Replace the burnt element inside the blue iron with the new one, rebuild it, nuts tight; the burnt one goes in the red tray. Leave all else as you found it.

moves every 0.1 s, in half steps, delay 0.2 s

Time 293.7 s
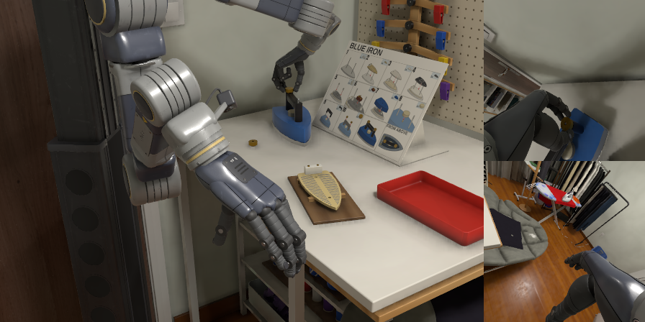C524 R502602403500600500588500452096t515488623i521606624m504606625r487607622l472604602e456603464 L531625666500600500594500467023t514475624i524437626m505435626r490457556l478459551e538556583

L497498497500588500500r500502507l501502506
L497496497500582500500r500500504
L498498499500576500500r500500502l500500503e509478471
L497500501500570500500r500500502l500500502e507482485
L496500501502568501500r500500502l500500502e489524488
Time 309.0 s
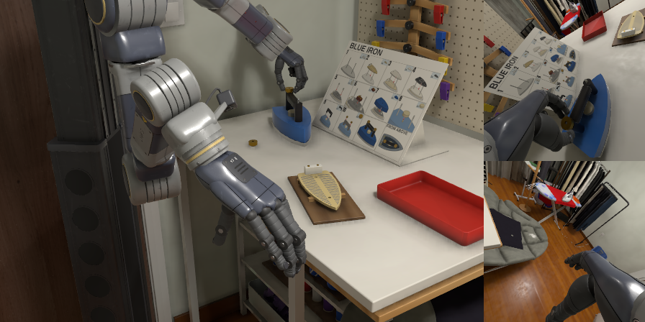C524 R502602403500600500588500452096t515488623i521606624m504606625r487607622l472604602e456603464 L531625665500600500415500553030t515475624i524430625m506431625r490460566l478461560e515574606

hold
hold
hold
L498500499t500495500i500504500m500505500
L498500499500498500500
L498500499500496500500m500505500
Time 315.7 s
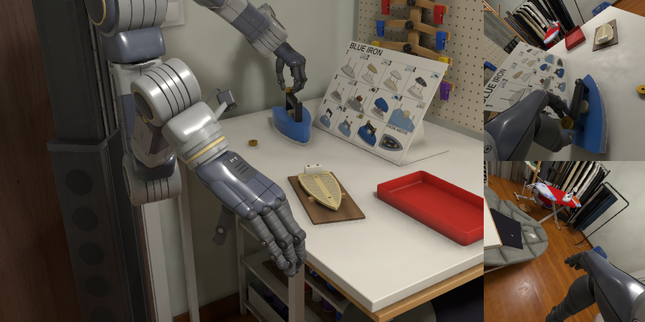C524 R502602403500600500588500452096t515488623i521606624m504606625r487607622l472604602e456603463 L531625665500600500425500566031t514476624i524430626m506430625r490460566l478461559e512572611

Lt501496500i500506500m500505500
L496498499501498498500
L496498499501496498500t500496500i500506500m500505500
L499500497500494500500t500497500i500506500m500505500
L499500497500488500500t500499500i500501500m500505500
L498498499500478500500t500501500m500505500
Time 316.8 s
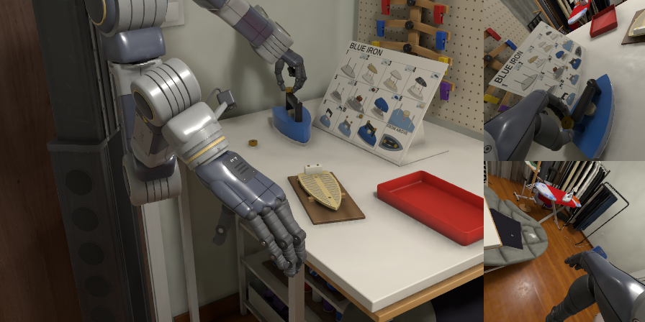C524 R502602403500600500588500452096t515488623i521606624m504606625r487607622l472604602e456603463 L532625665500600500404500528020t515473624i524438626m506437625r490460565l478461559e516576602

L498498499500398500500r500500497l500500498
L498498499500398500500l500500498e532494403
L498498499500398500500r500500497l500500498
L498498499499400502500i497511496l500499498e539462420
L499498497499402502500t505480494r500499497l500499498
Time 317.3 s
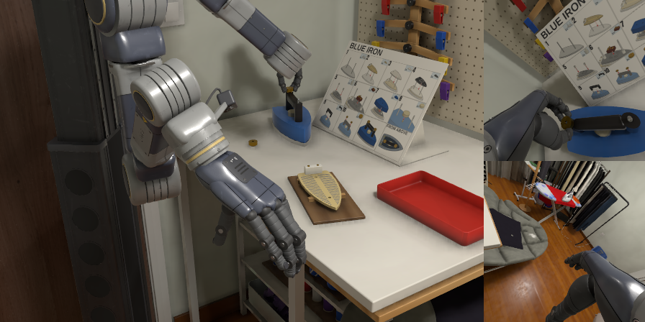C524 R502602403500600500588500452096t515488623i521606624m504606625r487607622l472604602e456603464 L531625665500600500424500436017t513471624i525439626m505438625r490460561l479460555e525578577

L499500497499412502500
L498500499499424502500l500499498
L501500498499428502500i497513495r500499498
L501500498499430502500
L500500500500430500500
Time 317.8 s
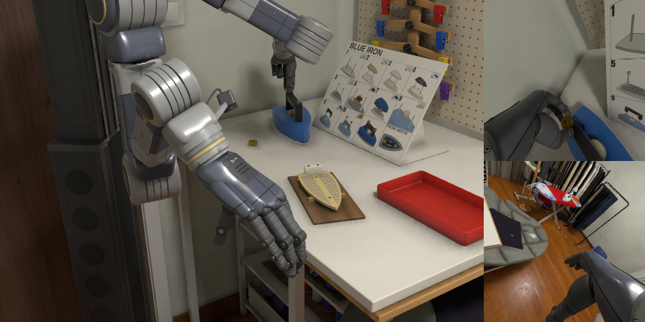C524 R502602403500600500588500452096t515488623i521606624m504606625r487607622l472604602e456603464 L531625665500600500500500400017t515470624i524438626m505438625r490459558l478459552e535565563

L500500500498426499500t503481494r499498499
L500500500498416499500
L500500500499406502500e506486569
L500500500499400502500
L500498500500404500500
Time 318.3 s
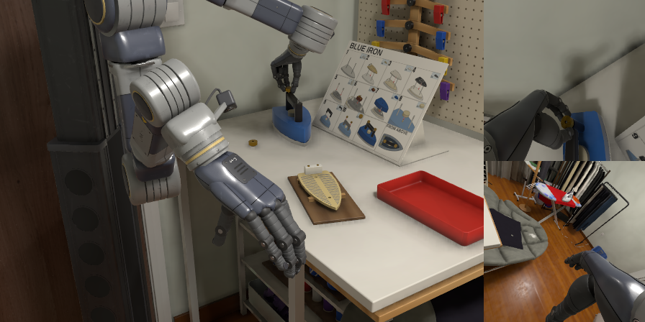C524 R501602403500600500588500452096t515488623i521606624m504606625r487607622l472604602e456603464 L531625665501600500566499425017t515470624i524438626m505438625r490457556l478458551e537561568

L497498501500440500500
L497498501498478499500
hold
hold
L498498499501504498500t502488497i498508498m501505498
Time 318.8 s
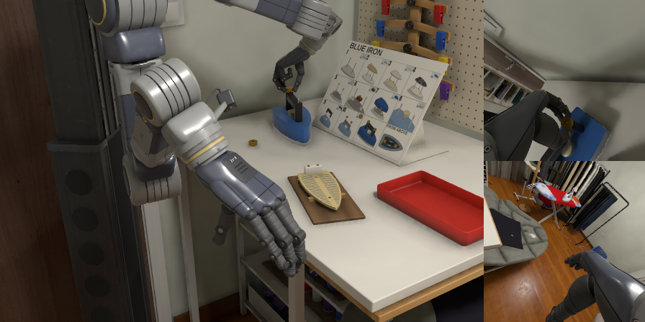C524 R502602403500600500588500452096t515488623i521606624m504606625r487607622l472604602e456603463 L531625665499600500598501480017t514470624i524438625m505438625r490457556l478458551e537557585

L498498499501506498500t501496499i499503499m500502499
L498498499500506500500t500501500i500499500m500499500
L498498499500508500500t500502500i500498500m500498500
L498498499500520500500t500503500i500497500m500497500e505500478
L498498499500536500500t500504500i500496500m500496500
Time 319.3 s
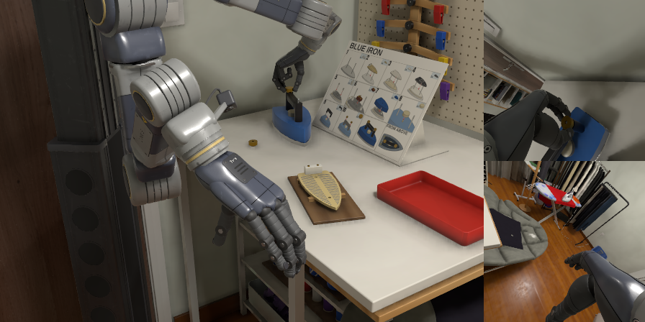C524 R502602403500600500588500452096t515488623i521606624m504606625r487607622l472604602e456603464 L531625665500600500597500477019t514472624i524437626m505437625r490457556l478458551e537557584

L498498499500564500500t500504500i500495500m500495500r500502504l501502503
L499500497500586500500t501502500m501496500r500501504l500501502e502518421
L499498497501588498500t501500500r500502507l501502505
L497496497501584498500r500500504l500501503
L496498499500580500500
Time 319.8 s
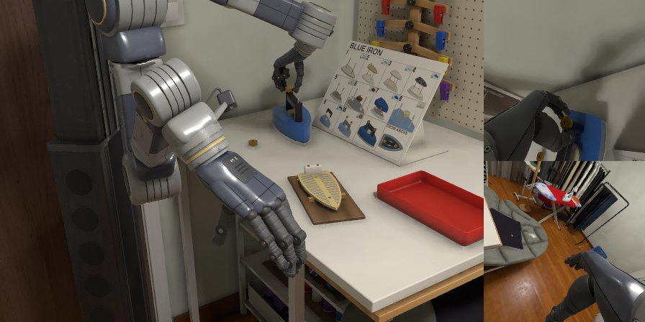C524 R502602403500600500588500452096t515488623i521606624m504606625r487607622l472604602e456603464 L532625665500600499576500435030t514476624i524431626m505431625r490458558l478460553e538560571

L496500501501576503500r500500502l500500502e488522477
L497500501502574501500r500500502e469554486
L498500499500578500500r500500502
L500498500500580500500r500500502l501500502
L500498500501584498500
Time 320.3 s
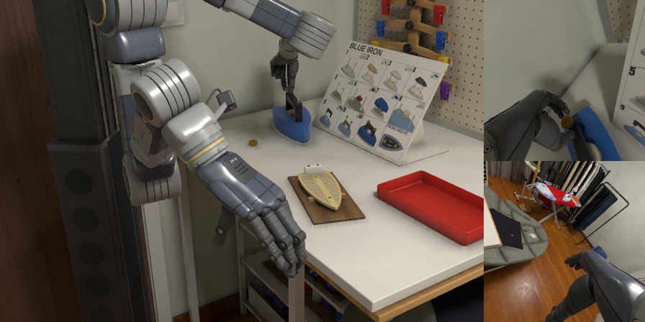C524 R502602403500600500588500452096t515488623i521606624m504606625r487607622l472604602e456603464 L531625665500600500511500401030t515476624i524430626m506430625r490459564l478461557e535566562

L500500500499594497500r500501501
L500500500498600499500r500501501e458542573
L501502498498602499500
L499502497499602497500e471508594
L497500497499602497500
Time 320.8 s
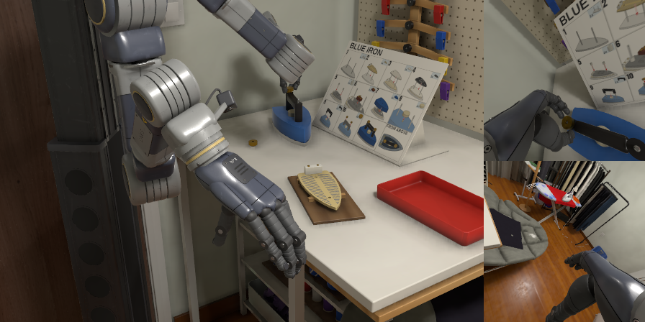C524 R502602403500600500588500452096t515488623i521606624m504606625r487607622l472604602e456603464 L531624665499600501433500426030t515476624i524430626m506430625r490459566l479461559e524580573

L499498497498602499500
L499500497498600499500e475474593
L496500499498600499500e481462588
L498496499498600499500
L496496499500584500500
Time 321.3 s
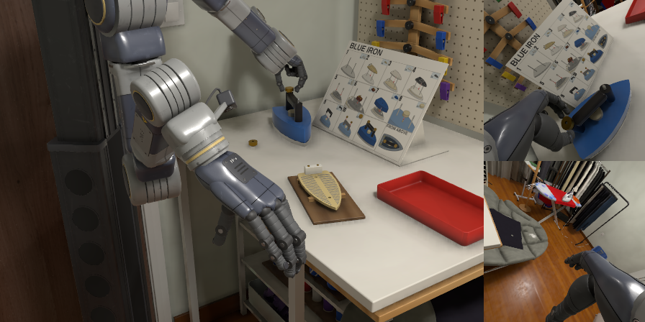C524 R502602403500600500588500452096t515488623i521606624m504606625r487607622l472604602e456603464 L532625665500600501401499513030t515476624i524430626m506430625r490460566l479461559e516578598

L494498498501544498500
hold
L499498497500500500500
hold
hold
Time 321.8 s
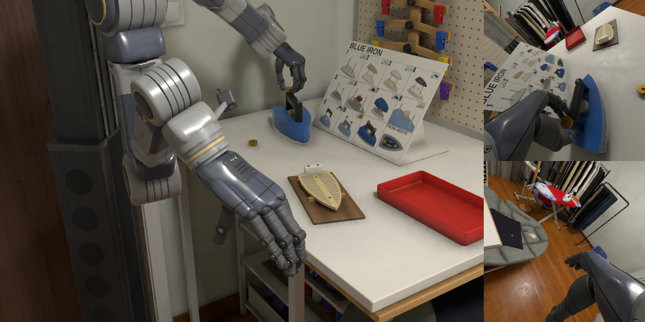C524 R502602403500600500588500452096t515488623i521606624m504606625r487607622l472604602e456603463 L531625665500600500425500566030t515476624i524430626m506430625r490460566l479461559e511572611

Lt500495500i500506500m500505500
L499498497500498500500
L499498497500496500500i500507500
L499498497500494500500t500496500i500507499m500505500
L499498497500488500500t500501500i499502499m500505500
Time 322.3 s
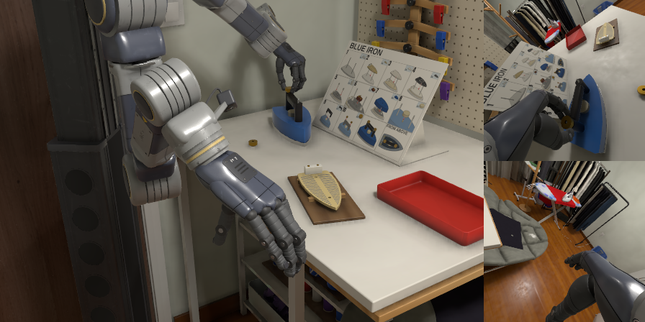C524 R502602403500600500588500452096t515488623i521606624m504606625r487607622l472604602e456603463 L531625665500600500424500565022t515472624i524435626m506435625r490460566l479461559e511572611

L499498497500478500500m500505500
L498498499500446500500t501494499i499504499m500501499
L498498499501414498500t502485497i499508499m500504498r500500498l500500498e530524436
L497498497501400498500t503478494i499511498m500506497r500500497
L497498497500398500500t504476492i498512496m499509496l501500497
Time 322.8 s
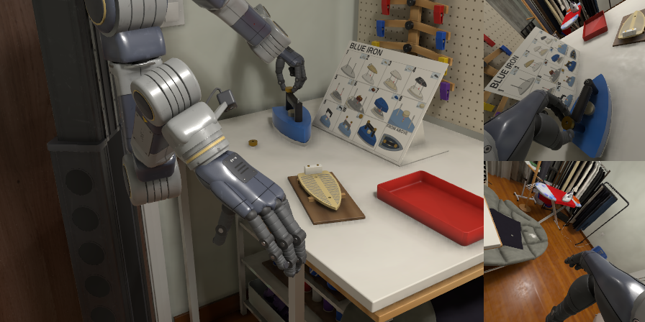C524 R502602403500600500588500452096t515488623i521606624m504606625r487607622l472604602e456603463 L532624665500600500407500537020t514473625i524438625m506438625r490460566l479461559e513575606

L499498497499398502500r500500497e532514405
L499498496499398502500t505477493i498513496m499510496r500500497l501499498
L499498496500398500500i498513496l500500498e531496401
L499498497500398500500t506477493r500500497l500500498
L501500496499400502500e540464418
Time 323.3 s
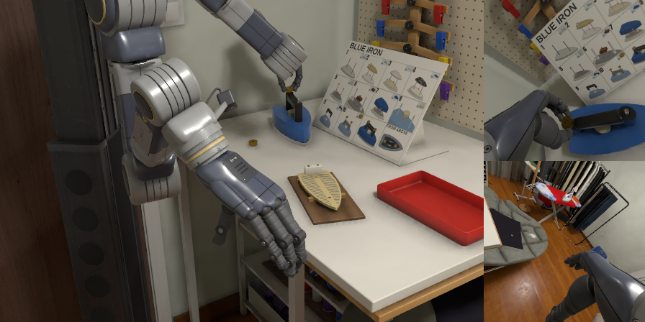C524 R502602403500600500588500452096t515488623i521606624m504606625r487607622l472604602e456603464 L531624665500600500418500443017t513470624i524438626m505438625r490460562l479460556e522580582

L501500496501402503500i497514495r500499497l500499498
L501500496501412503500
L503500497499422502500
L503500499497426501500i497515495r500499498l500499498
L503500499500428500500
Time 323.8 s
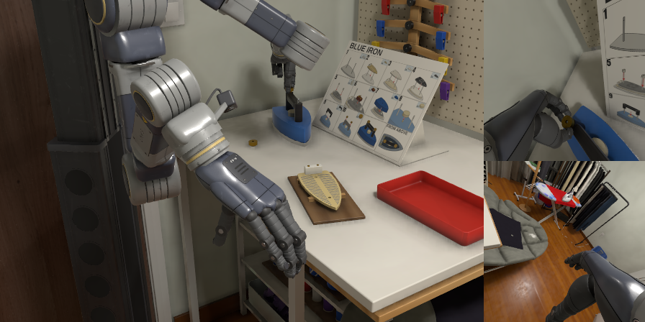C524 R502602403500600500588500452096t515488623i521606624m504606625r487607622l472604602e456603464 L531624665500600500494500400017t514470624i524437626m506438625r490459558l478459553e532570563

L504500499500428500500
L504500499497424501500r500499499
L504500501497414501500
L502500501499404502500e507482573
L502500501499400502500
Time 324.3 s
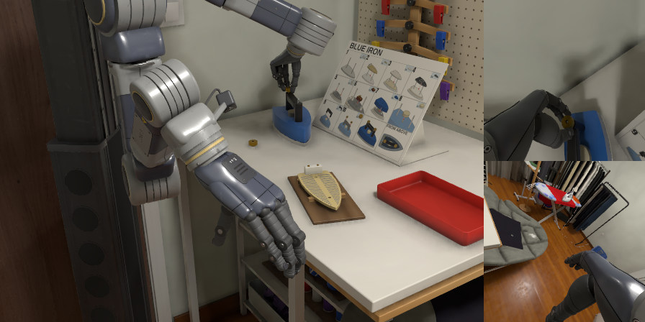C524 R501602402500600500588500452096t515488623i521606624m504606625r487607622l472604602e456603464 L531624665501600499562499421017t515470625i524437626m505439625r490458556l478458551e537562565

L501498503499412502500
L499498502499450502500
L499498502498484499500
hold
hold
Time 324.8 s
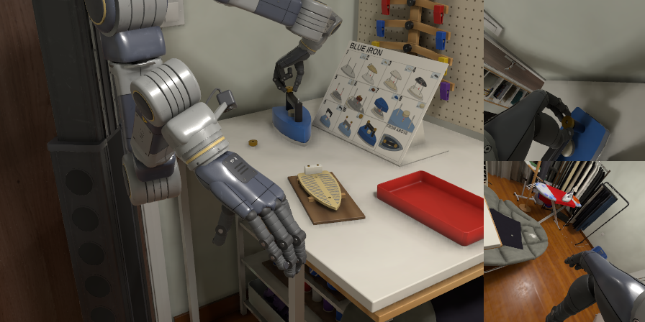C524 R502602403500600500588500452096t515488623i521606624m504606625r487607622l472604602e456603464 L531624665499600500598501480017t515470625i524437626m505439625r490458556l478458551e537558584

L499494502
L499490502
hold
hold
Lt502478492r499499500
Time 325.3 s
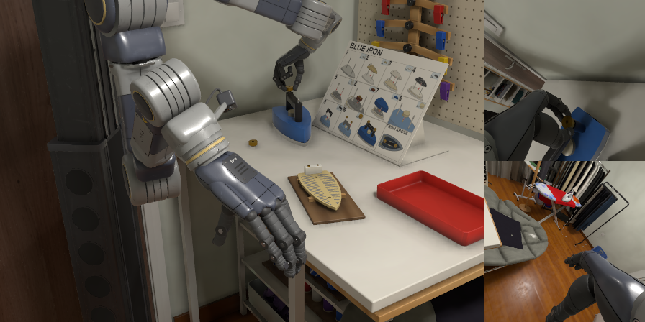C524 R502602403500600500588500452096t515488623i521606624m504606625r487607622l472604602e456603464 L531623665500600499598500480017t515470625i524437626m505439625r490458556l478458551e537557585

hold
L500494500
L498478499e508486496
L494464498500502500500e510482488
L480466492500512500500e510492468
L464476482500524500500
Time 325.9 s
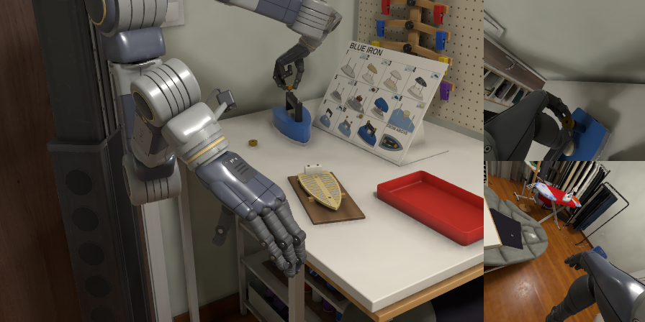C524 R502602403500600500588500452096t515488623i521606624m504606625r487607622l472604602e456603464 L531621665500600500598500480017t514470624i524438626m505439625r490457556l478458551e538556585

L453486477500532500500
L446494477500536500500
L446498477500538500500
L446500477500538500500e494512444
L448500480502538501500e495508450
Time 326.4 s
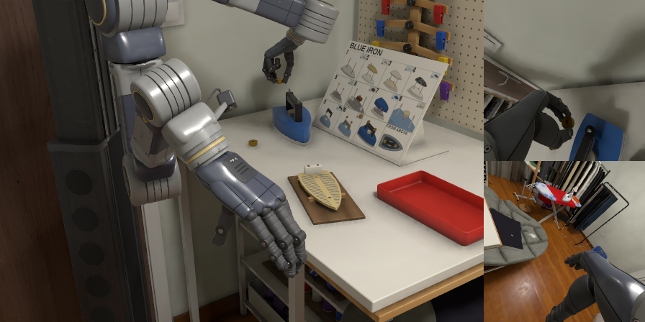C524 R502602403500600500588500452096t515488623i521606624m504606625r487607622l472604602e456603464 L522616661500600499591499458017t514470624i524438626m505439625r490457556l478458551e539558571

L448504480502538501500
L448512478500538500500
L452520479500536500500
L459530483499536502500
L464538487499538502500
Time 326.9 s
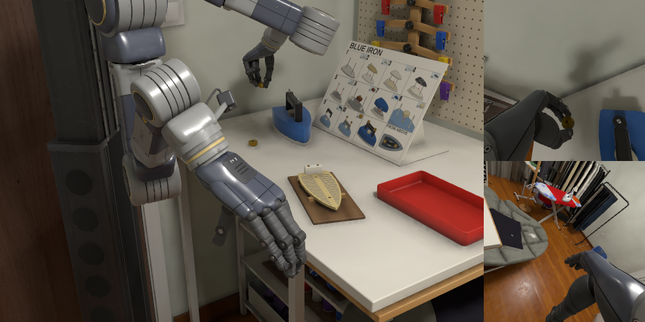C524 R502602403500600500588500452096t515488623i521606624m504606625r487607622l472604602e456603464 L508618655501600500569500428017t514470624i524438626m505439625r490457556l478458551e537561558

L472546489500538500500
L480550492500538500500
L485552493500538500500
L489552495501538498500
L492552498501538498500
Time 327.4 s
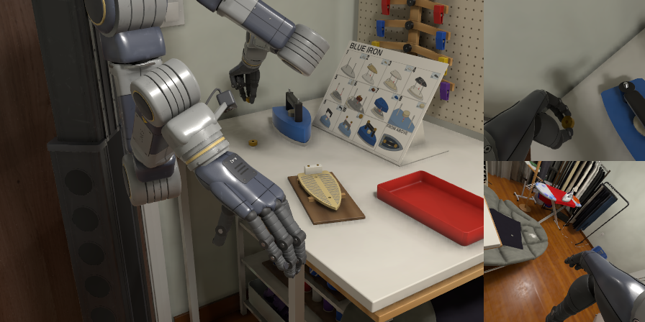C524 R502602403500600500588500452096t515488623i521606624m504606625r487607622l472604602e456603464 L499629651500600500539500408017t514470624i524438626m505439625r490457556l478458551e529572552

L496554499500538500500
L498554499500538500500
L500552500501536498500
L500542500501526498500
L498532499501516498500
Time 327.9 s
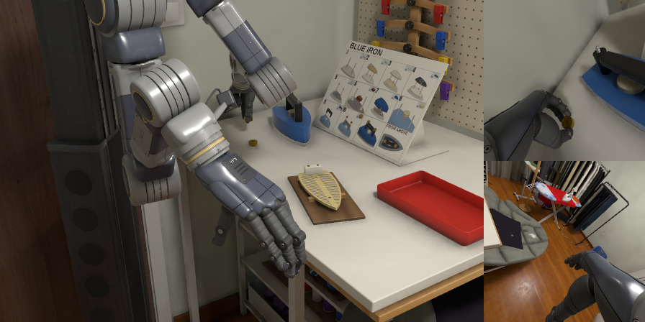C524 R502602403500600500588500452096t515488623i521606624m504606625r487607622l472604602e456603464 L498644651499600500504500400017t514470624i524438626m505439625r490457556l478458551e511588549

L498522499
L500516500
hold
L498502499t504478493i497516495m500508497
hold
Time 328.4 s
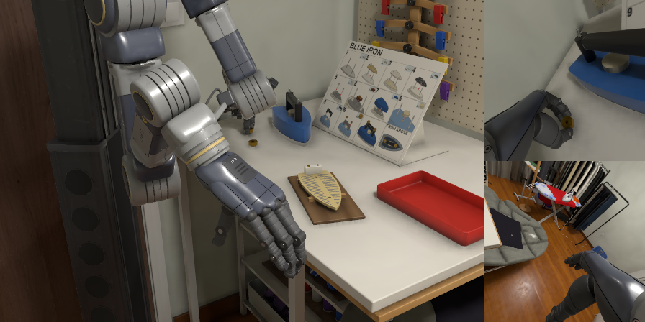C524 R502602403500600500588500452096t515488623i521606624m504606625r487607622l472604602e456603463 L498653651500600501489501401017t514470624i524438626m505439625r490457556l478458551e502593549

hold
L498500499498500499500t502483495i498512496m500506498
Lt500494499i500504499m500502499
Lt500501500i500499500m500499500
L497496501t500502500i500498500m500498500
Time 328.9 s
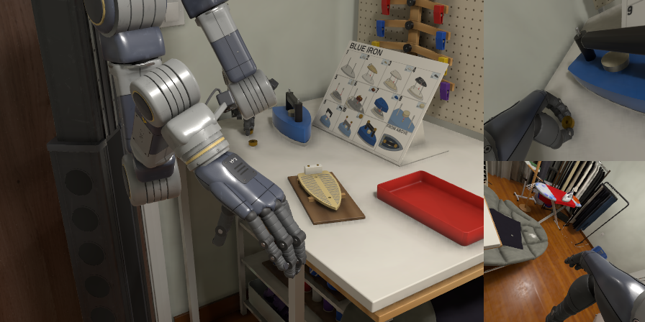C524 R502602402500600500588500452096t515488623i521606624m504606625r487607622l472604602e456603464 L498653651500600500490500401017t515471624i523438627m505439625r490457556l478458551e502594549

L497482501t500503500i500496500m500496500
L497466501500502500500t500503500i500496500m500496500
L500454500500516500500t500510500i500488499m500488500r500502503l500501501
L500446500500528500500t501508500i500490499r501503504l501502505
L500444500500534500500i500493499m501492500r500502506l500501504
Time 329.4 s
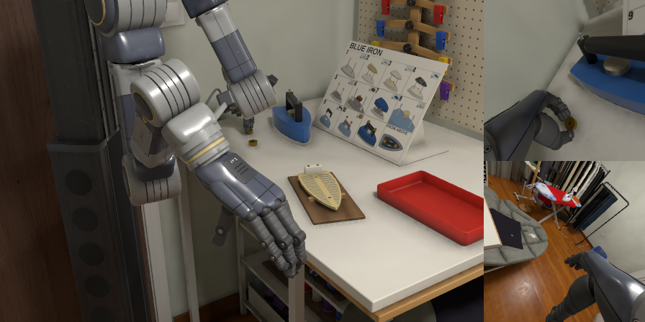C524 R502602403500600500588500452096t515488623i521606624m504606625r487607622l472604602e456603464 L498649651500600500489500401025t514474625i524434627m506435625r490457556l478458551e502593549

L500444500500536500500t501501500l500501503
L502442501500536500500r500500503l500500502
L506444502501534498500i500501500r500500502
L512448502499532497500r500500502l501500502
L515450500498532499500r500500502
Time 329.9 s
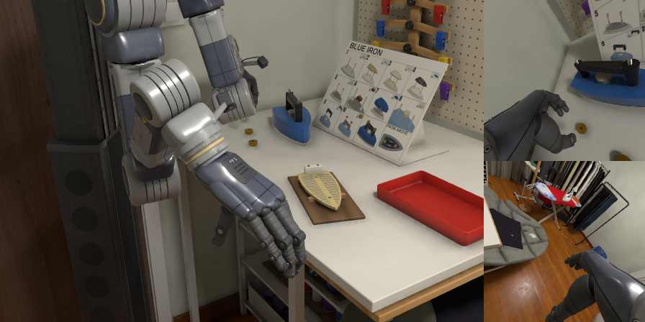C524 R501602403500600500588500452096t515488623i521606624m504606625r487607622l472604602e456603464 L498633651500600501459500409042t515482625i524424626m506425625r490460562l478460556e489599553

L519456500498534499500r500500502l500500502e342502570
L528460498499534497500r500500502l500500502e366484580
L541464502501534498500e407476582
L549474503501534498500e442476578
L556486503501534498500e465476571
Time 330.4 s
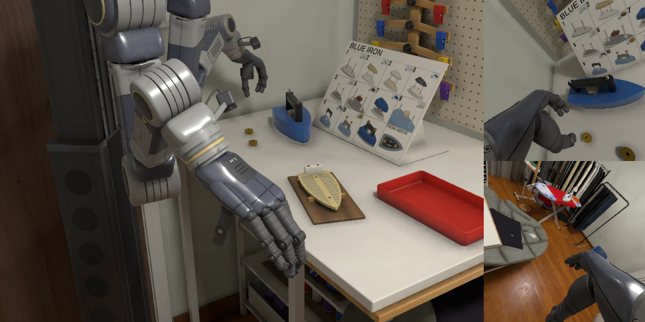C524 R501602403500600500588500452096t515488623i521606624m504606625r487607622l472604602e456603463 L504620651500600500432500427041t515482625i524425626m507425625r490460565l478460558e455601570

L556494501500536500500e480476565
L554498500500536500500
L554500500501534498500
L554500500501534498500
L554498500501534498500
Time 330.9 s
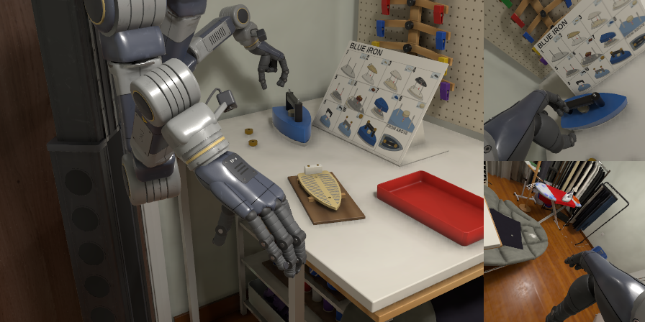C524 R502602403500600500588500452096t515488623i521606624m504606625r487607622l472604602e456603464 L519617651499600500411499454041t515482625i524425626m507425625r490460566l478460559e445594591

L546498500501530498500
L536500499501524498500
L521498500501514498500
hold
hold
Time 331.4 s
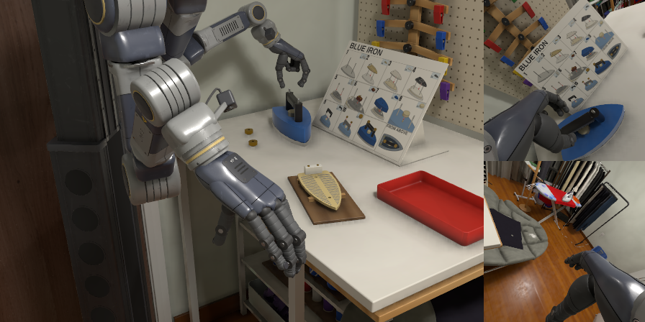C524 R502602403500600500588500452096t515488623i521606624m504606625r487607622l472604602e456603464 L533617651500600500402500482041t515482625i524425626m507425625r490460566l478460559e447587606

hold
hold
L499500497
L497500497
hold
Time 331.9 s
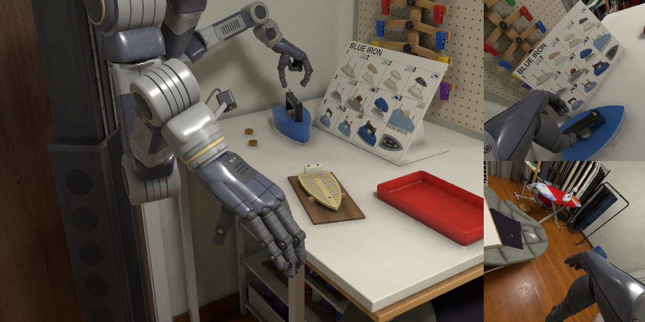C524 R501602403500600500588500452096t515488623i521606624m504606625r487607622l472604602e456603464 L534617651500600500401500484041t515482625i524425626m507425625r490460566l478460559e447587607

hold
hold
L498518499
L497536501499500502500e507512485
L497548501e508516481
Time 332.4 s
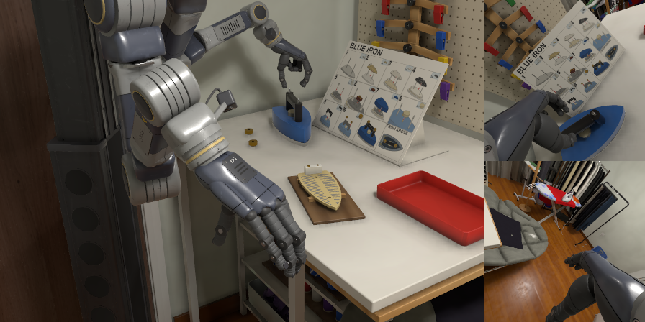C524 R502602403500600500588500452096t515488623i521606624m504606625r487607622l472604602e456603464 L534617651501600500401501484041t515482625i524425626m507425625r490460566l478460559e447587607

L497552501
L498542499
L498524499
L498510499
hold
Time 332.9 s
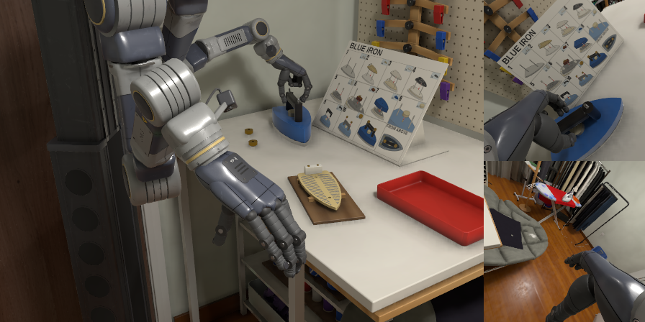C524 R502602403500600500588500452096t515488623i521606624m504606625r487607622l472604602e456603464 L534630651499600500401499484041t515482625i524425626m507425625r490460566l478460559e449590603

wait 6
Lt500494500i500506500m500505500
hold
Lt500494500i500506500m500505500
Lt500494500i500506500m500505500
Lt500495500i500506500m500505500
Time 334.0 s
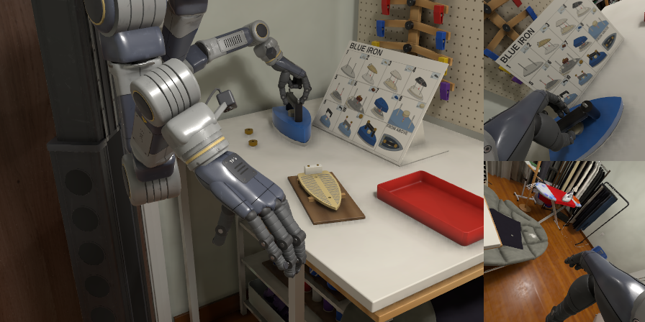C524 R502602403500600500588500452096t515488623i521606624m504606625r487607622l472604602e456603464 L534630651500600500401500484032t515477625i524430626m506429625r490460566l478460559e449590602

Lt500494500i500506500m500505500
Lt499495500i500506500m500505500
Lt499499500i500501500m500505500
Lt500497499i500503499m500501500
Lt501489497i499506498m500504498r500500499
Lt502481494i498510497m499507497r500500497l501500498
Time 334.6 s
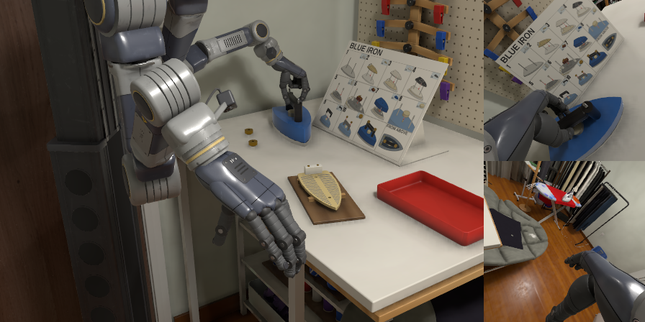C524 R502602403500600500588500452096t515488623i521606624m504606625r487607622l472604602e456603464 L534630651500600500401500484020t515471625i524436626m507436626r490460566l478460559e449590602

Lt502476492i498513496m499510496
L498494499r500500497l501499497
L498488499m500510496r500500497
L498478499l501500498
L499470497r500500497l500500498
L498458499
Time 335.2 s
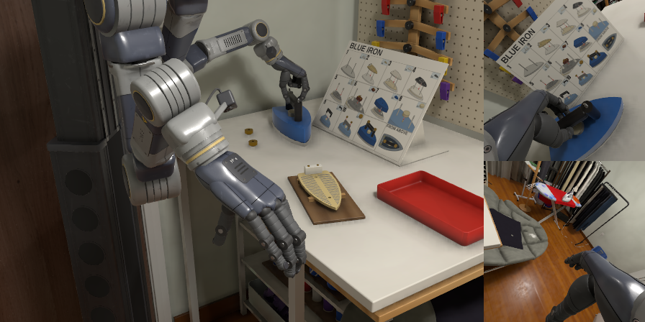C524 R502602403500600500588500452096t515488623i521606624m504606625r487607622l472604602e456603464 L534630652500600500401500484018t515470625i524437626m506437625r490460562l479460556e449590602

L498446499r500499497l500500498
L498442499
L499442497r500499497l500499498e500486521
L499450497e503488518
L498466499
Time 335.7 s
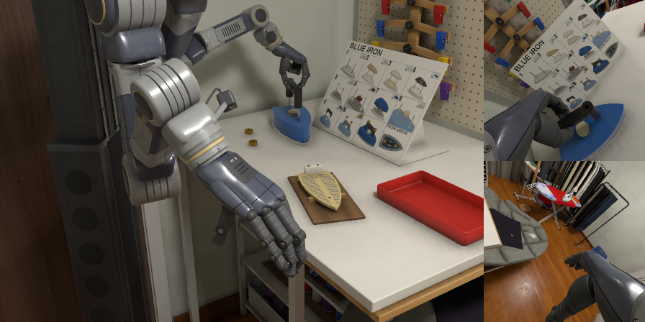C524 R502602403500600500588500452096t515488623i521606624m504606625r487607622l472604602e456603464 L534618652500600500401500484017t515470625i524437626m507437625r490459559l479460554e447587607

L498480499r500499499l500499498
L498490499
hold
hold
hold
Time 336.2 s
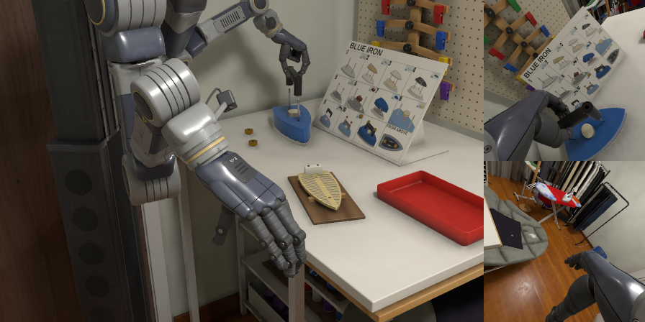C524 R502602403500600500588500452096t515488623i521606624m504606625r487607622l472604602e456603464 L534610652500600500401500484017t515470625i524437626m507437625r490458556l478458551e447584610

hold
L495498482
L493498462
L491496441
L489496419
L487498406500498500500e497538430
